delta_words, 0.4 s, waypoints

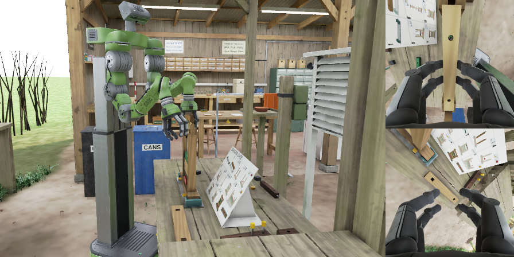R -66 286 1403, 32 91 -25, 78 -40 -48, 36, tips 19 -26 146, 18 27 147, -18 27 147, -18 -27 147. L -18 294 1666, 2 100 -1, -99 2 -14, 17, tips 18 17 146, 18 -17 146, -18 -17 146, -18 17 146. Base. Camera 1364, 0 18 98, 100 -1 0

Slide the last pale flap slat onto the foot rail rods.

R near 1 tipaway 0 close 1t500501500i500500500m500499500r500501500 L left 1 down 18 away 1 tipaway 0 close 15t500473486i500539475m500537479r500467484 B500500500
